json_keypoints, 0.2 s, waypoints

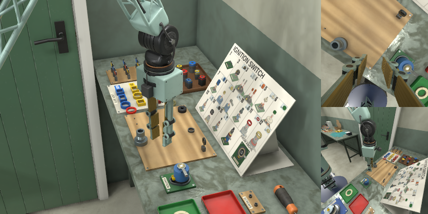R 642 373 111, 0 -1 -100, 48 -88 1, 42. Base. Camera 348 -676 938, 23 80 -55, 96 -28 -2
{"arm": {"points": [641.7, 374.2, 231.4, 627.1, 400.8, 111.2, 656.9, 346.1, 111.6]}, "base": [0.0, 0.0, 0.000]}

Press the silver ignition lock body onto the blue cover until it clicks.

{"arm": {"points": [631.3, 402.8, 231.3, 625.5, 433.6, 111.3, 637.4, 372.5, 111.2]}, "base": [-0.1, 0.1, 0.000]}
